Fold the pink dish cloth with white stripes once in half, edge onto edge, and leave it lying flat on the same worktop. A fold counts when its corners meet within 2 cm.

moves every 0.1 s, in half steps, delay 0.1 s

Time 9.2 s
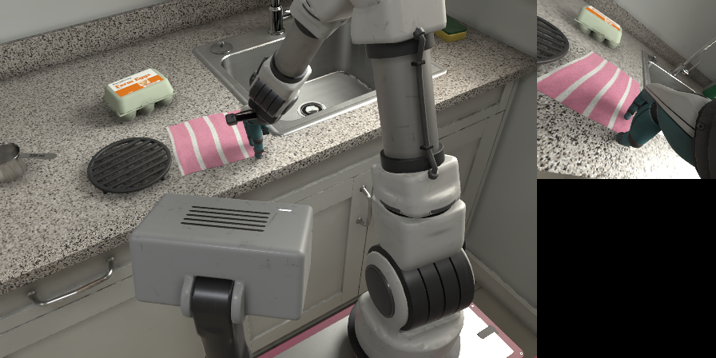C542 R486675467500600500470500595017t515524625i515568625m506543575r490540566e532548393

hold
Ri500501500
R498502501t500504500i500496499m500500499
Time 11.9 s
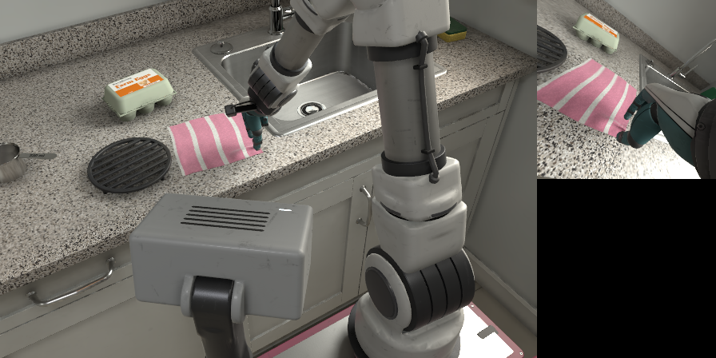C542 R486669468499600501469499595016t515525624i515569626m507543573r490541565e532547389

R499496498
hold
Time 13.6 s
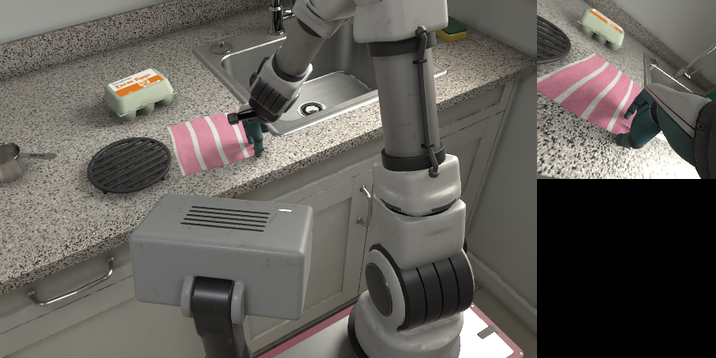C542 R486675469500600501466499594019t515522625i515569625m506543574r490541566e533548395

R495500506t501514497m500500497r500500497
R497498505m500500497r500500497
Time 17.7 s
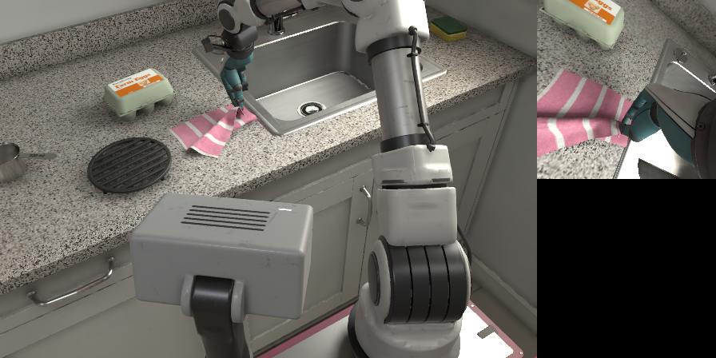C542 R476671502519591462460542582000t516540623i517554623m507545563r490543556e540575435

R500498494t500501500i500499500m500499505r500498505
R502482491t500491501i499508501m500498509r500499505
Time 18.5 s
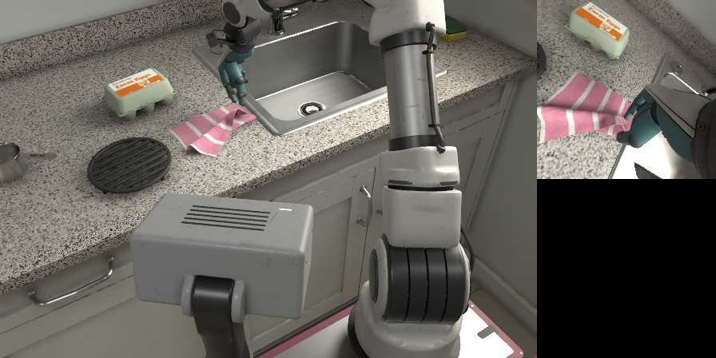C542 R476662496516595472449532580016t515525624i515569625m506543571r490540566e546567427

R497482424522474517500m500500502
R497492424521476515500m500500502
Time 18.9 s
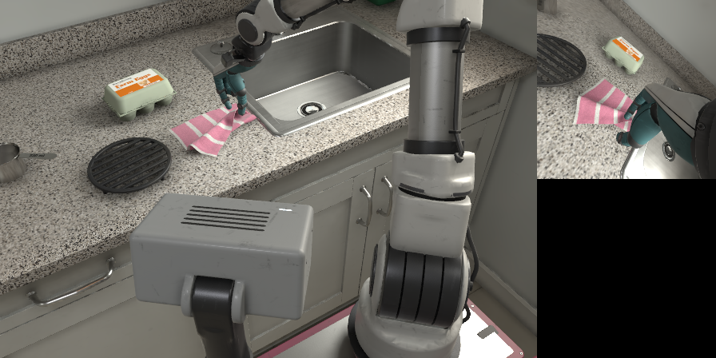C542 R476659481508599491432512572017t515525624i515570626m506543573r490540566e553556412

R497500455511486509500
R495500470506490507500
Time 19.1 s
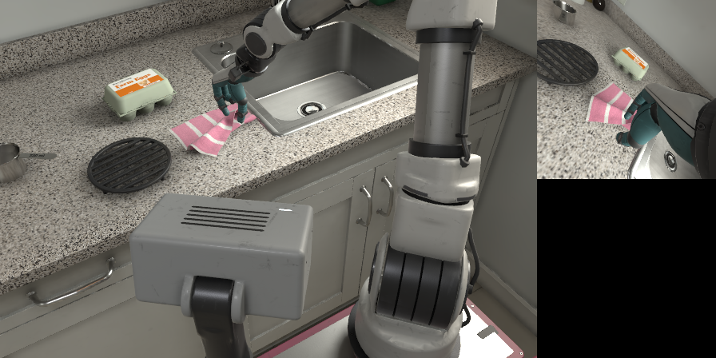C542 R475659475503600497426504567017t515525624i515570626m506543574r490540566e555553407

hold
hold
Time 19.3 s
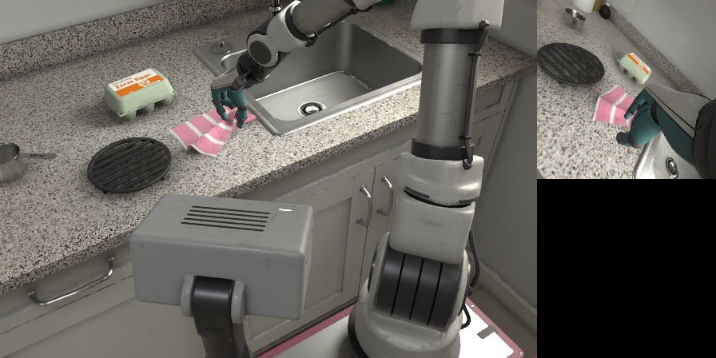C542 R475659472501600500423500564017t515525624i515570626m506543574r490540566e556552405

R499496498500500500500
Rt500499500i500501500
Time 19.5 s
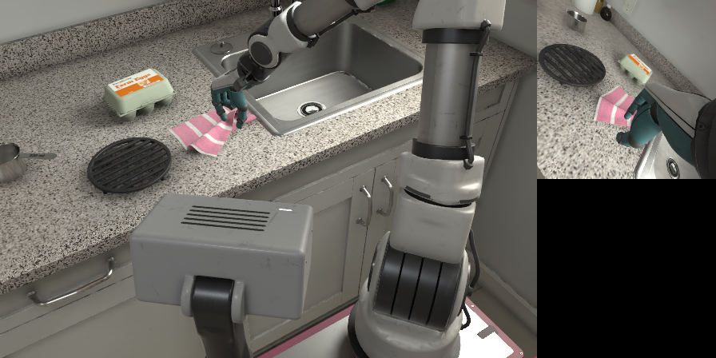C542 R475659472500600500423500564017t515525624i515570626m506543574r490540566e557553405

R485502492500492500500t500498500
R462512484500480500500
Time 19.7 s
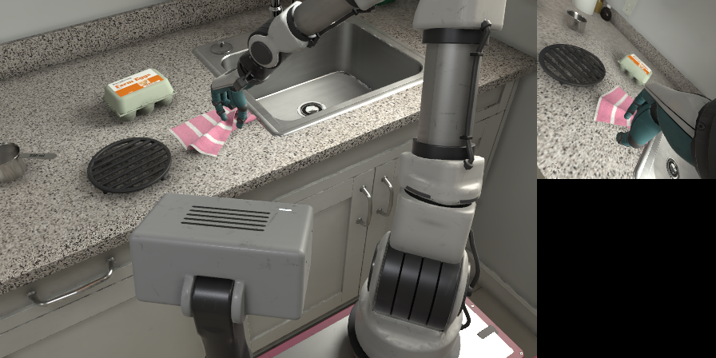C542 R474659472500600500423500563017t515524624i515570626m506543574r490540566e557552405

R448524478501470502500
R445536476501466502500
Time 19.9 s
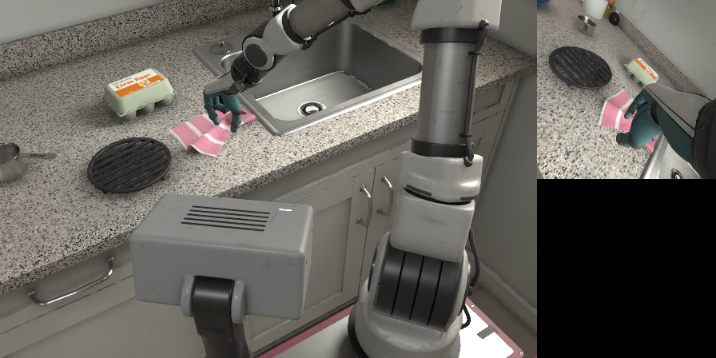C542 R469661470500600500417500556019t515523624i515571626m506543574r490540566e557554409

R457544481502466501500
R473546487502470501500
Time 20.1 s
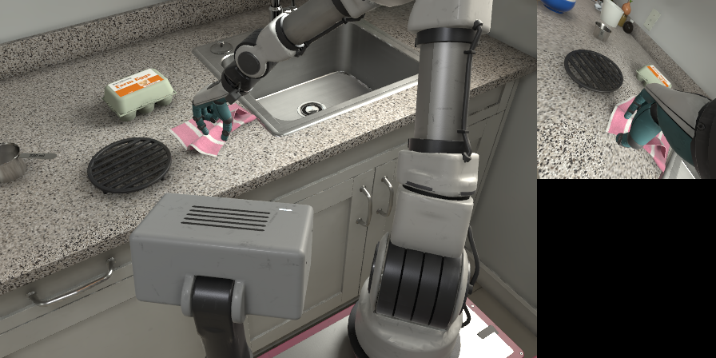C542 R464666468500600500410500544019t515523624i515571626m506543574r490540566e558559416

R487540491500480500500
R494526495
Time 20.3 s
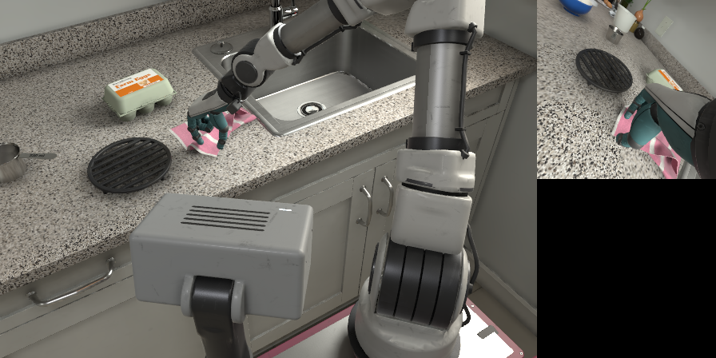C542 R462671467499600501406499535019t515523624i515571626m506543574r490540566e559564423

R497514497500498500500
R499508498
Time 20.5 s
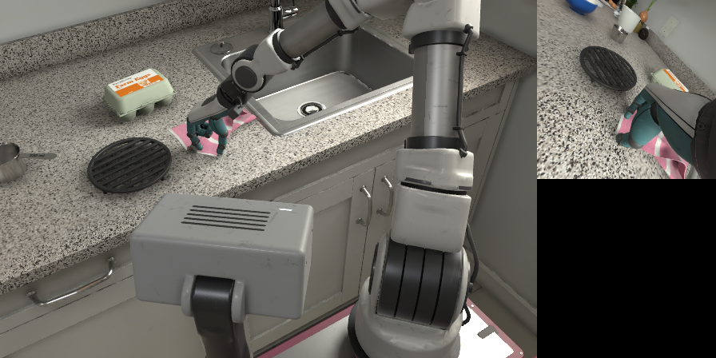C542 R461674467499600500406499533019t515523624i515571626m506543574r490540566e558567426

R501504498
R501502498
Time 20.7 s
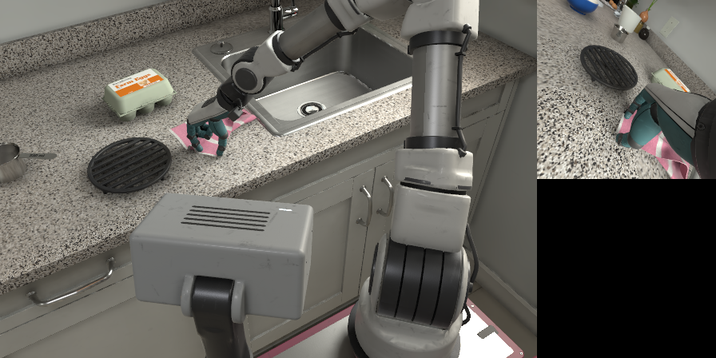C542 R461675467499600501406499533019t515523624i515571626m506543574r490540566e558567426

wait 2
Rt500501500i500499500
R498502499500500500500t500507499i500493499m500500499r500500499
R494502500t501512498i501488498m500500497r500500497
R492502500t501515496i501485496
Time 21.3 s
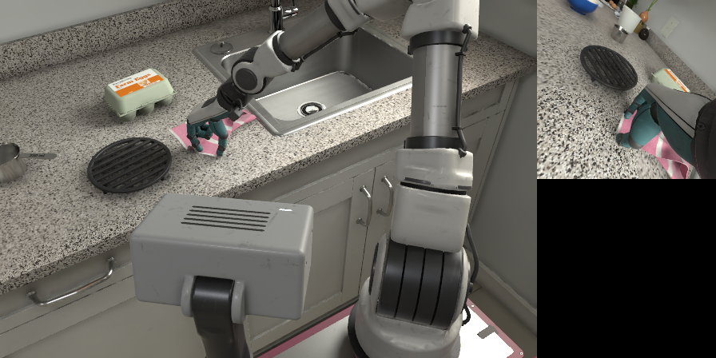C542 R461675467499600501406499533019t515523624i515570625m506543574r490540566e558567427

R494502500t501513497i501488497m500500497r500500497
R494500500t501509498m500500497r500500497
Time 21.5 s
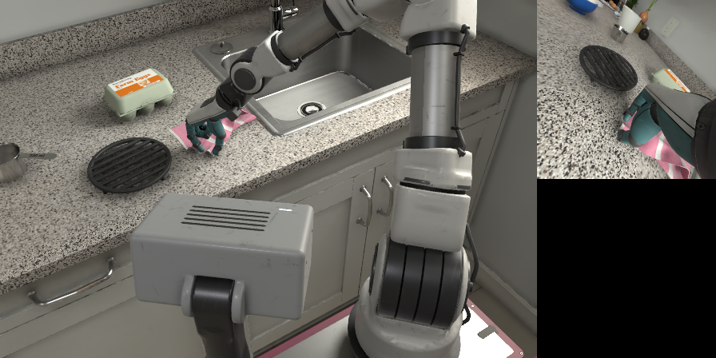C542 R460675467499600500405499533005t516532623i516560624m506543571r490540564e557568427

R494498500m500500497
R494500500t500504499i500497499m500500497r500500497
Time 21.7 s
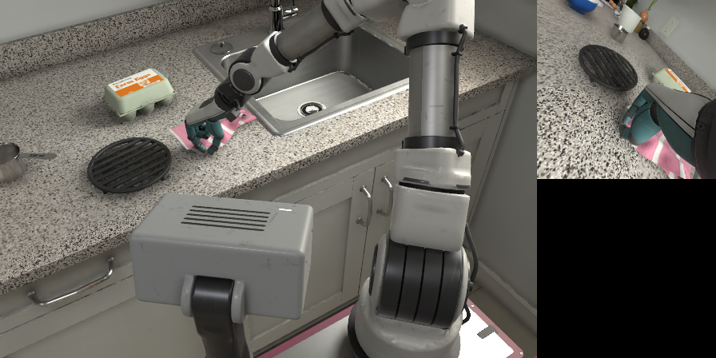C542 R459675468499600500406499533000t516538621i517555622m506543570r490540562e557568427

R494502500t500505499i501496499m500500497r500501497
R494502500i501495499m500500497
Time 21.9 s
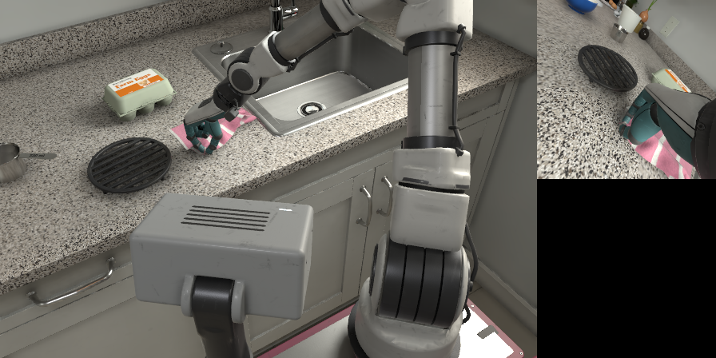C542 R459675468499600500406499533000t516539621i517555622m506543568r490540561e556568428

R494502500m500500497r500501497
Rt500507499i500495499r500501498
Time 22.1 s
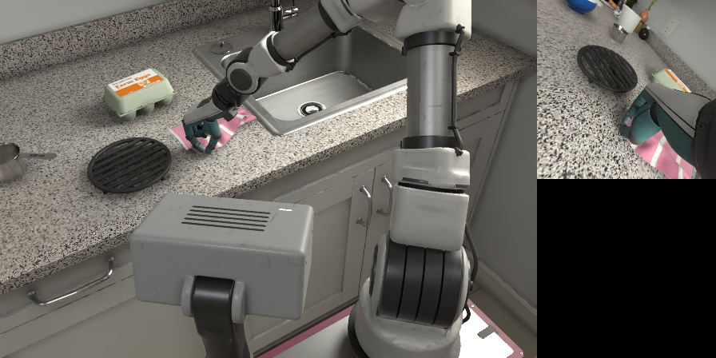C542 R458675468499600500406499533000t516538622i517554622m506543566r490541559e556568428

Ri500495498m500501498r500501498
R499502498i501494498r500501499
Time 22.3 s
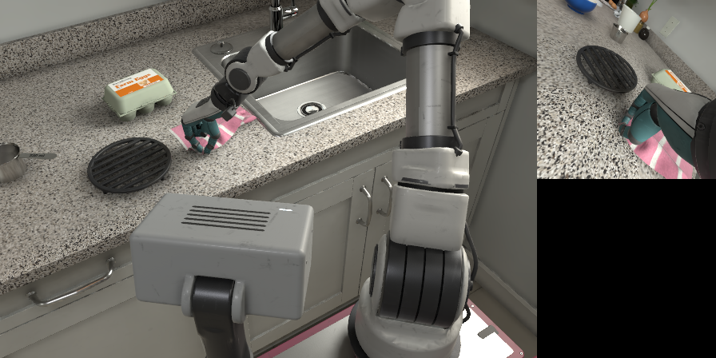C542 R458675468499600500406499533000t516538622i517554623m506543565r490542557e555568428

R499502498t500508498i501493498m500501499r500501499
Rm500501499
Rt500509497
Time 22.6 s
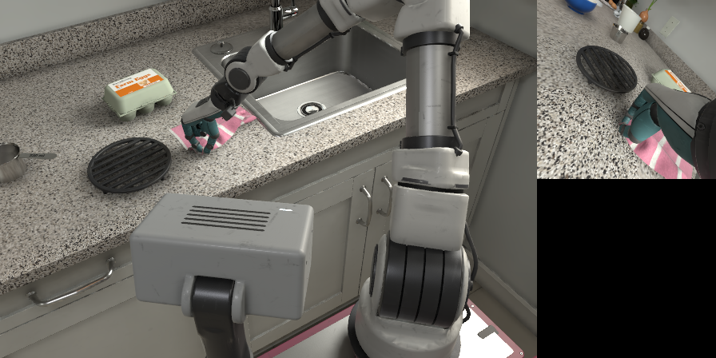C542 R458675468499600500406499533000t516538623i517554623m506544563r490543556e555568428

Ri501492497
hold
R499498498500504500500
R496476501494514493500
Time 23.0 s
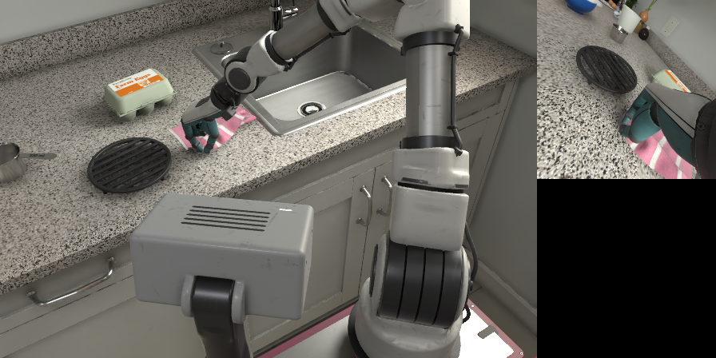C542 R458675468499600500406499533000t516538623i517554623m506545563r490543556e555568428

R490454507490522486500
R481448514489526484500
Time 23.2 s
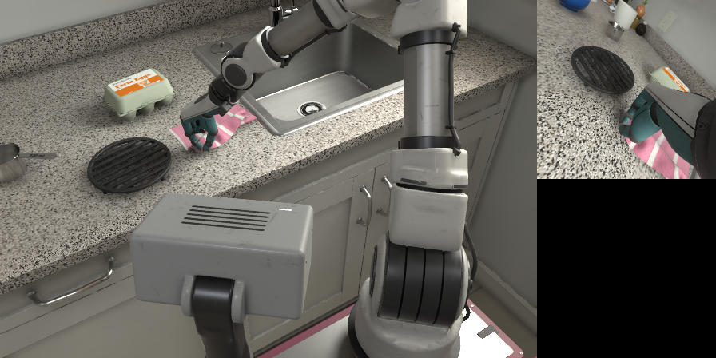C542 R457672469502600497408503539000t516538623i517554624m506545563r490543556e553566426

R476456519489528484500
R472466525487528485500
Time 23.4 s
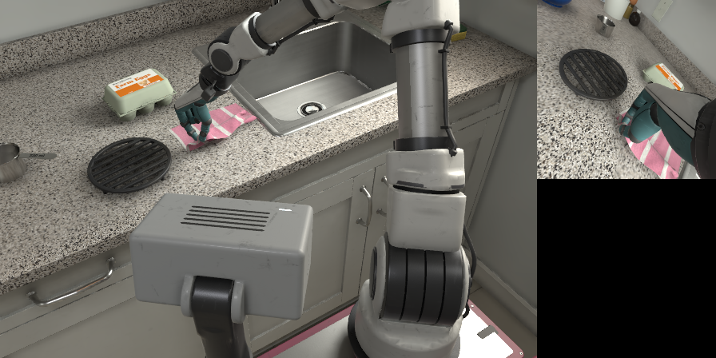C542 R455667471508599492413511548000t515538623i517554624m506545563r490543556e549564423

R467474528487528485500t501510497
R462482534489528482500
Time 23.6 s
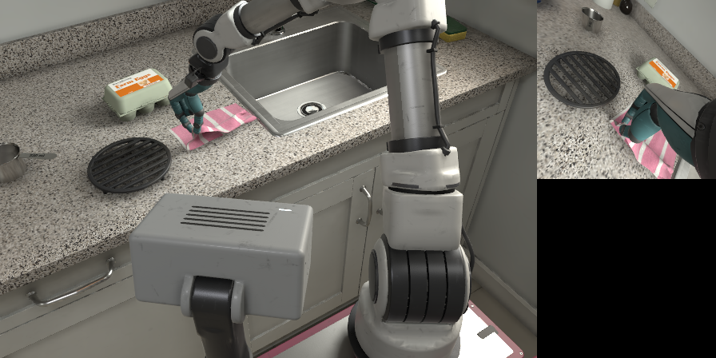C542 R452664474512598486419518556000t515538623i517554623m506545563r490543556e543563422

R463490530491526484500
R480496516495516491500
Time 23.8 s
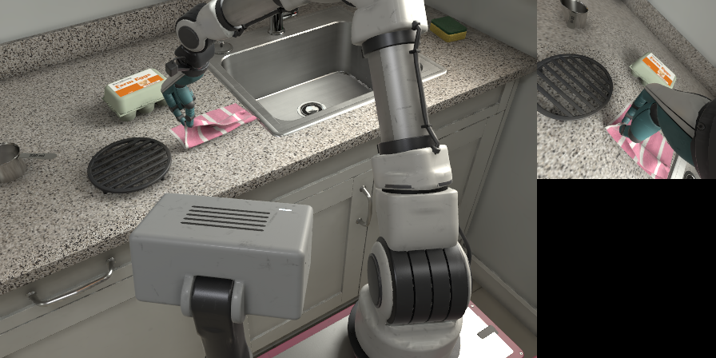C542 R448663477517597480427526563000t515539623i517554624m506545563r490543556e536565424

R493496504i501491497
hold
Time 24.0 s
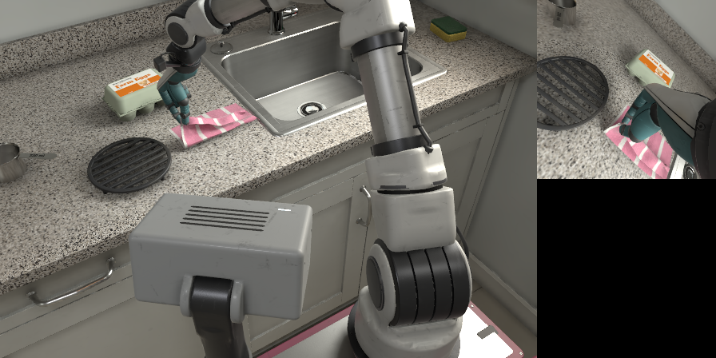C542 R447662479518596478431529566000t515539623i517554624m506545563r490543556e531566425

hold
Rt501511497
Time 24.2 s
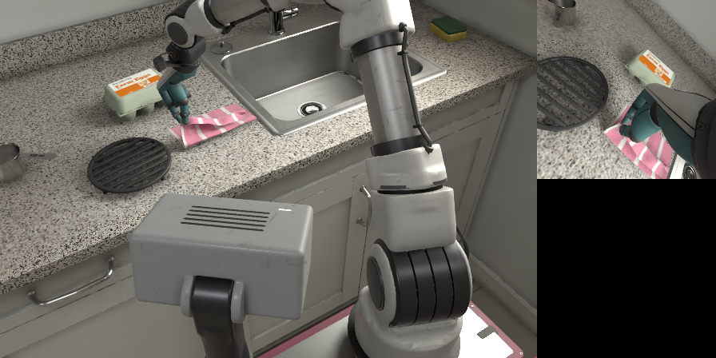C542 R447662479518596478431528566000t515538623i517553624m506545563r490543556e531566425

hold
R490502507497506497500t501511496
R476512524491518490500i502490496
